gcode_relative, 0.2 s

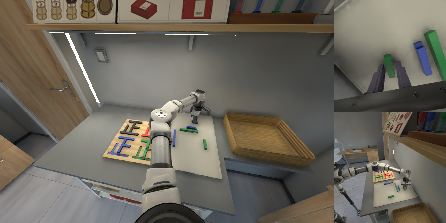R 885 -171 25, 0 -1 -100, -90 43 -1, 24. Base. Head 3 38. Camera 256 4 601, 79 4 -62, 5 -100 0

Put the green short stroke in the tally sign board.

G91 G1 X0.0 Y0.0 Z0.0 A0.0 B0.0 C0.0 S0.2
